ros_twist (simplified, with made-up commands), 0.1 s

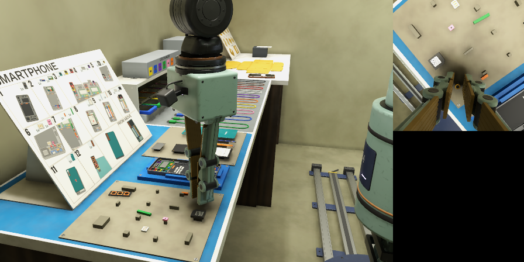R 518 398 837, 0 0 -100, 71 -70 0, 18. Camera 363 976 1181, 26 -90 -35, -96 -27 -1

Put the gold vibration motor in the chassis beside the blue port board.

twist: {linear: {x: 0.000, y: -0.001, z: -0.007}, angular: {x: 0.00, y: 0.00, z: 0.00}}
gripper: {position: 0.018}
